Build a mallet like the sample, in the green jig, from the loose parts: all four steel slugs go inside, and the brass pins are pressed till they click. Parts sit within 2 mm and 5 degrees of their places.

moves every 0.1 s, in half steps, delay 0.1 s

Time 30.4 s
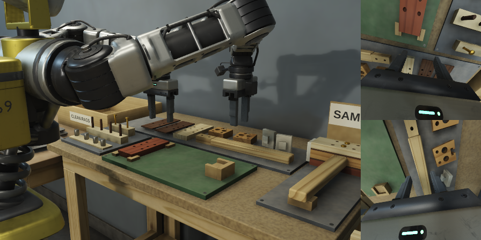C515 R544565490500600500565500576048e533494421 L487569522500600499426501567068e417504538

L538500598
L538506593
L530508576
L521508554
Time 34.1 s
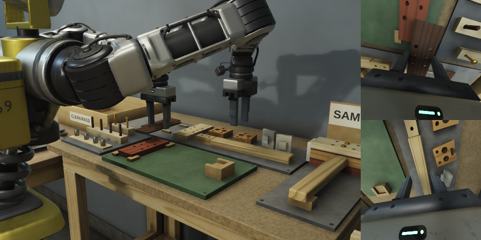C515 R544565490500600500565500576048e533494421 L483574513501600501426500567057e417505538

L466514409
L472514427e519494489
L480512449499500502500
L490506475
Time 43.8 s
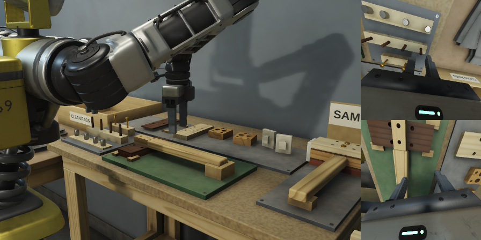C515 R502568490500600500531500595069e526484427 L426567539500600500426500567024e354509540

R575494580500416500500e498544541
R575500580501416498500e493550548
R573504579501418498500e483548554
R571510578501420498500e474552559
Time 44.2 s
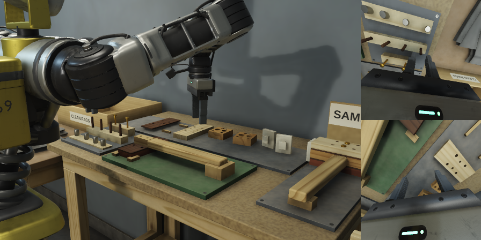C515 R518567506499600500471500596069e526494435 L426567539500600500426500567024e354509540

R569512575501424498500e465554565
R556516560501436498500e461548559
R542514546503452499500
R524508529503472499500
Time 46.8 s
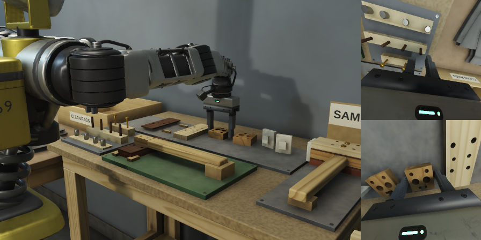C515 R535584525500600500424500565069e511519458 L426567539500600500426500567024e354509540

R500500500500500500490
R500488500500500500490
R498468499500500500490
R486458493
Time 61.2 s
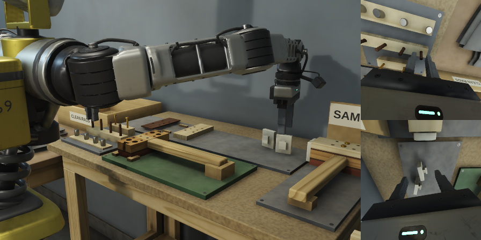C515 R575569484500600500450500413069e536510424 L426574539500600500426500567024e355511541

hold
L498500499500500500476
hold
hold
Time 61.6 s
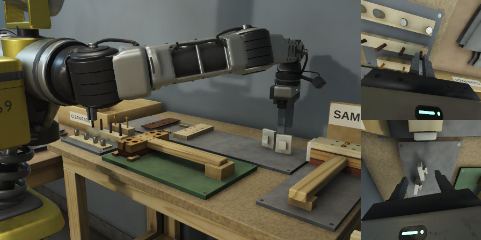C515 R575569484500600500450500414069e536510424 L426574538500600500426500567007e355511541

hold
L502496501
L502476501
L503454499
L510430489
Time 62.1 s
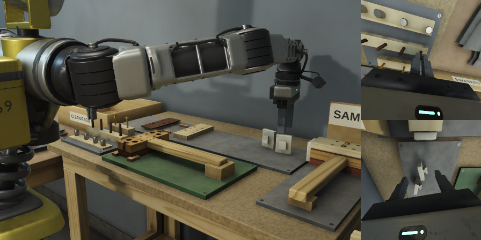C515 R575569484500600500450500413069e536510424 L426572539500600500426500567006e355510541

L521420474e521462503
L541438451
L558468433
L567488423
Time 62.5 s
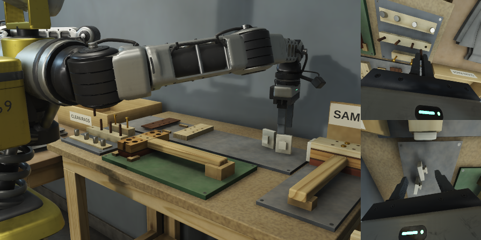C515 R575569484500600500450500413069e536510424 L431557533500600500426500567006e359503542

L570498422
L571500421e597470506
L569502420e598470498
L569504420e604478491
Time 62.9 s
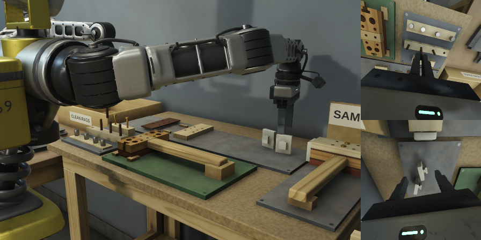C515 R575569484500600500450500413069e536510424 L445556517499600500426499567006e379497544

L570506422e604484485
L568512422e603488478
L564516426e595492472
L552516441
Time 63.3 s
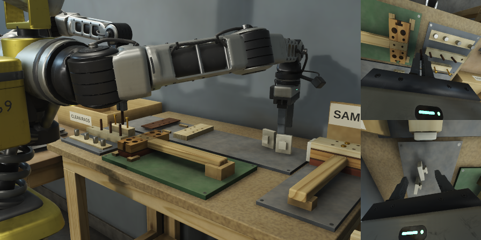C515 R575569484500600500450500413069e536510424 L460557499499600500426499567006e402493541

L538512458
R500498500 L519506478
hold
hold
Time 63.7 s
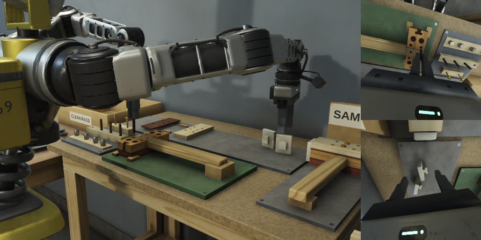C515 R575569484500600500450500413069e536510424 L468560490500600500426500567006e414493536

hold
L498506499
L496514498
L496516498
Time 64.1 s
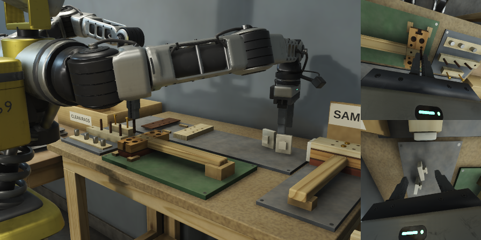C515 R575569484500600500450500413069e536510424 L468560490500600500426500567006e414493536

L498514499
L500512500
L500514500
L500518500
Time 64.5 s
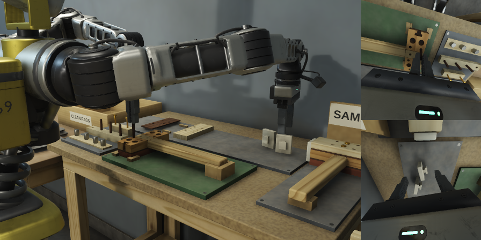C515 R575569484500600500450500413069e536510424 L468563490500600500426500567006e415495536

L500522500
L500520500
L500518500
L500516500
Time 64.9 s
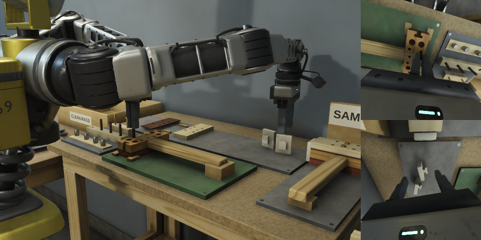C515 R575569484500600500450500413069e536510424 L468567490500600500426500567006e416497537

L500514500
L500514500
L500514500
L500512500
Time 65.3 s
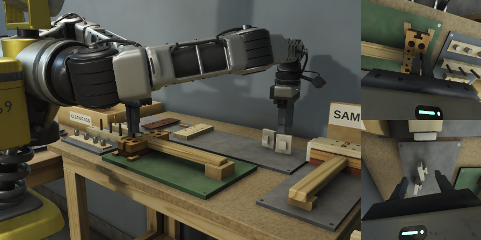C515 R575569484500600500450500413069e536510424 L468571489500600500426500567006e416498537

L500508500
L500504500
L500502500
hold
hold
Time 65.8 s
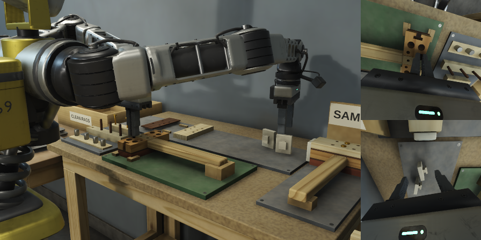C515 R575569484500600500450500413069e536510424 L468572489500600500426500567006e417499537

L500502500500500500518
hold
hold
hold
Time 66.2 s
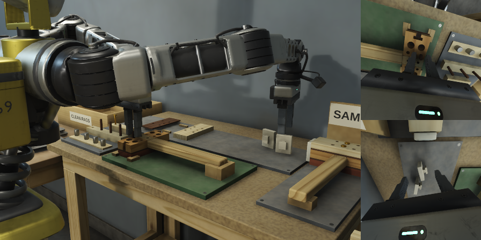C515 R575569484500600500450500413069e536510424 L468573489500600500426500567024e417499537

hold
hold
R500500500500500500460 L500496500
R500500500500500500460 L499476502
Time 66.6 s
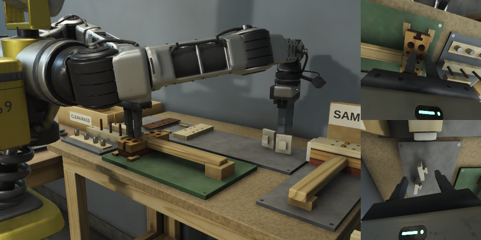C515 R575569484500600500450500413067e536510424 L468573489500600500426500567024e417499537

R500500500500500500473 L494456508
L471454537e446474516
L446466567e411486529
L432482583e392500533
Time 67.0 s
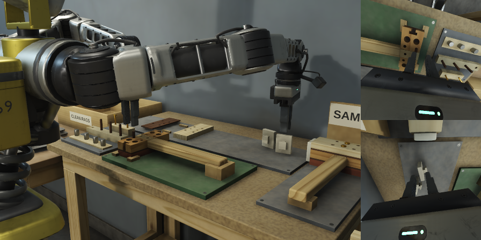C515 R575569484500600500450500413025e536510424 L464565495500600500426500567024e411496538

L430492587e388510527
L431500585e387518519
L431506585e394522509
L433512586e397526502
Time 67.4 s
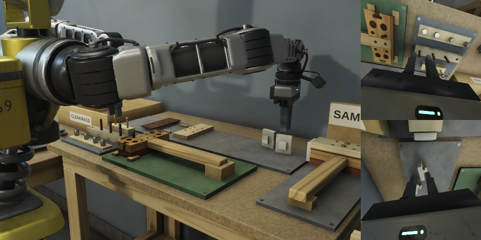C515 R575569484500600500450500413025e536510424 L449563513500600500426501567024e388498544

L436516580e407528496
L448520564e428524493
L463516546
L482508525
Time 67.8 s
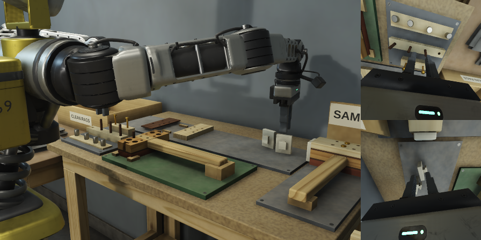C515 R575569484500600500450500413025e536510424 L437567528500600500426500567024e368503544

hold
hold
L500500500
L500502500
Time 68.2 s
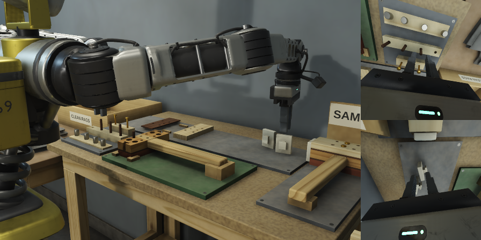C515 R575569484500600500450500413025e536510424 L435567530500600500426500567024e365504543

L500512500
L502524501
L500530500
L501526498
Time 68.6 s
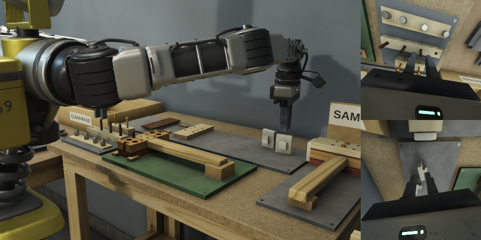C515 R575569484500600500450500413025e536510424 L435571530500600500426500567024e365505544

L501516498
hold
hold
hold
L500500500500500500476
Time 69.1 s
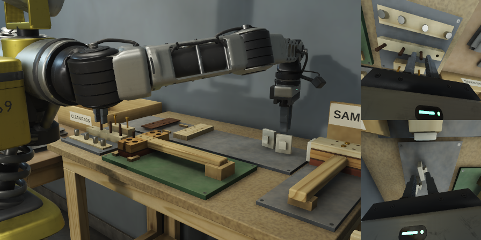C515 R575569484500600500450500413025e536510424 L435574530500600500426500567024e366507544

hold
hold
hold
L500488500
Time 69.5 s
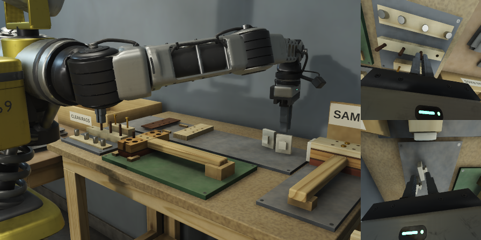C515 R575569484500600500450500413025e536510424 L435574530500600500426500567006e366507544

L500466500
L506442496
L517422488
L537428473500500500500e538458500
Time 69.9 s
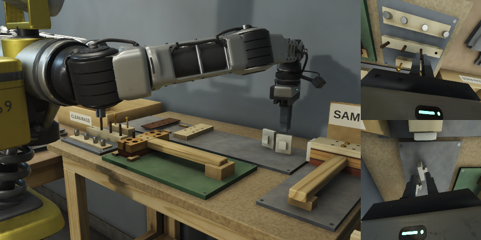C515 R575569484500600500450500413025e536510424 L436567530500600500426500567006e365505544

L561452456e569458504
L576478443e591464503
L582492439e600472499
L582500439
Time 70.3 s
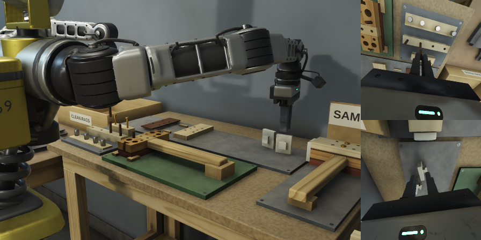C515 R575569484500600500450500413025e536510424 L445556523500600500426500567006e379496544

L582506439
L582512439
L580516438
L570516447e582496472
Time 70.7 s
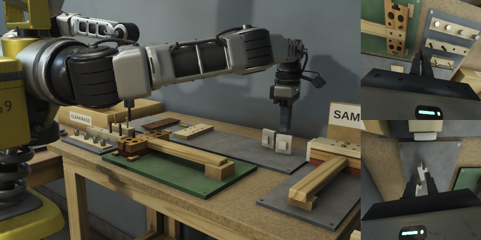C515 R575569484500600500450500413025e536510424 L465557508499600500426499567006e401494541

L554514461
L533508478
L513504491
hold
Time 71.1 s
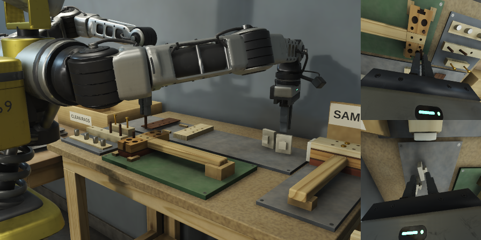C515 R575569484500600500450500413025e536510424 L476560499500600500426500567006e415494536

hold
hold
hold
L498506499
L497514496
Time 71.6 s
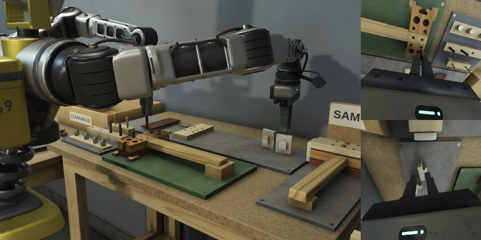C515 R575569484500600500450500413025e536510424 L476560499500600500426500567006e415494536

L497516496
L498514499
L500512500
L500512500
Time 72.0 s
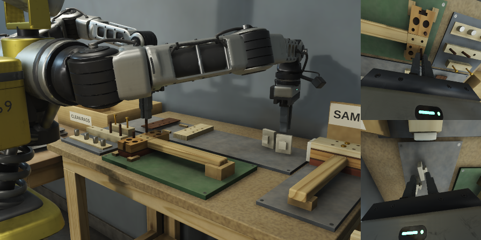C515 R575569484500600500450500413025e536510424 L476563499500600500426500567006e416495536

L500516500
L500522500
L500522500
L500518500
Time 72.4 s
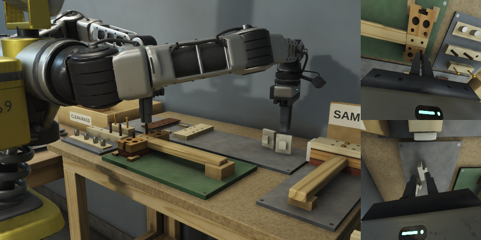C515 R575569484500600500450500413025e536510424 L476566499500600500426500567006e416497537

L500516500
L500514500
L500514500
L500514500
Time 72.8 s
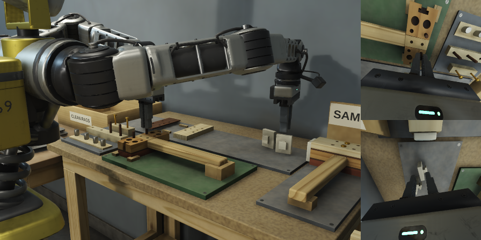C515 R575569484500600500450500413025e536510424 L476570499500600500426500567006e417499537

L500512500
L500510500
hold
hold
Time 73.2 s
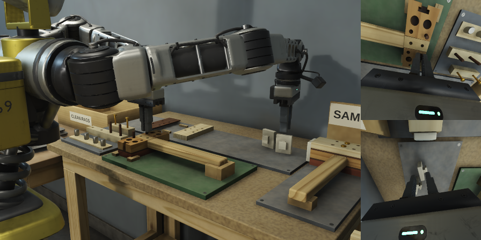C515 R575569484500600500450500413025e536510424 L476572499500600500426500567006e417500537

L500502500500500500518
hold
hold
hold
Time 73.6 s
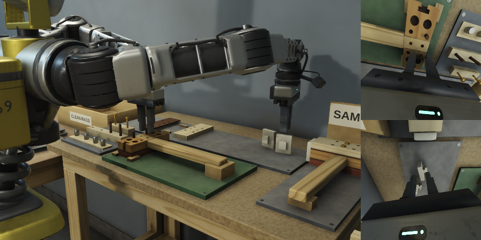C515 R575569484500600500450500413025e536510424 L476573499500600500426500567024e417500537

hold
hold
hold
hold
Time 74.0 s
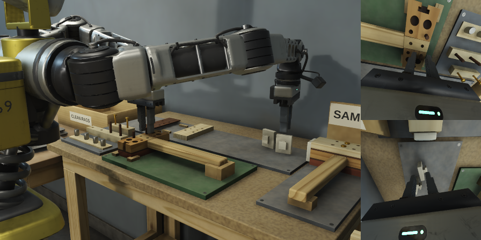C515 R575569484500600500450500413025e536510424 L476573499500600500426500567024e417500537

hold
hold
L497478501
L491458505
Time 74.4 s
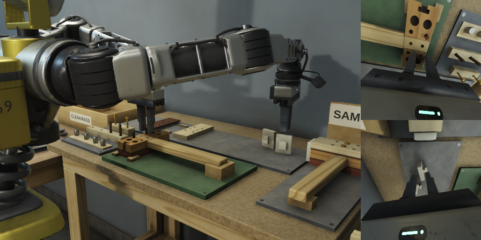C515 R575569484500600500450500413025e536510424 L476573499500600500426500567024e417500537

L465458523
L436472543e422480525
L419492555
L419506555
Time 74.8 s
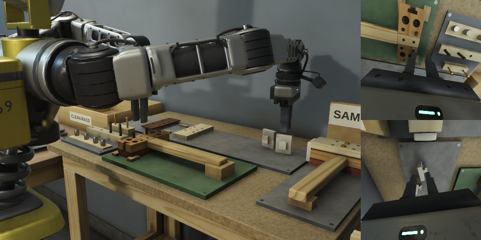C515 R575569484500600500450500413025e536510424 L469565503500600500426500567024e408496540

L435514544
L454512531
L475508515
hold
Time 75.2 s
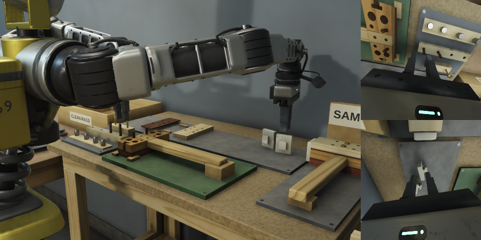C515 R575569484500600500450500413025e536510424 L455567513501600500426500567024e391498544

hold
hold
L500512500
L500526500
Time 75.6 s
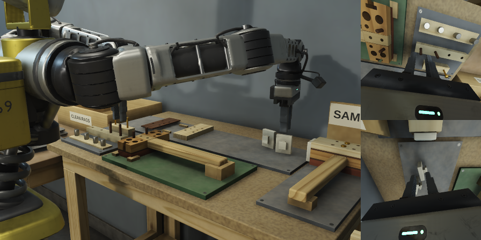C515 R575569484500600500450500413025e536510424 L454567514500600500426500567024e390499544

L501532498
L501526498
L500514500
hold
